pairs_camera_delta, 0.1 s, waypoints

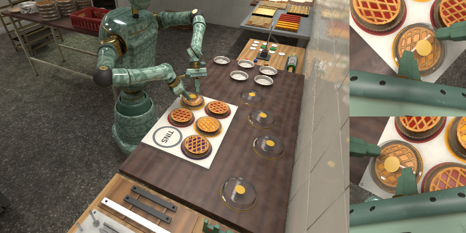R 74 -101 1204, 58 56 59, 14 65 -75, 0. L 128 -147 1258, 8 99 11, -99 9 -11, 0. Base. Camera 790, 0 -75 -66

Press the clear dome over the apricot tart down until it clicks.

R: position x=+2 y=+9 z=+11 | L: position x=-1 y=+11 z=+8 grip=+1 | base forward=+0 left=+0 turn_left=+0.0
